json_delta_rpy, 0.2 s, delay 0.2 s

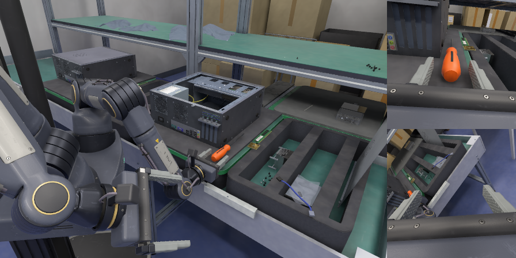R 351 -385 307, 83 32 -47, 5 -87 -50, 110. L 520 25 132, 69 72 -1, 72 -69 0, 62. Camera 334 -728 672, 11 87 -49, 99 -12 2

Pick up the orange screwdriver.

{"left": {"position": {"x": 3.3, "y": 3.8, "z": -1.4}}}
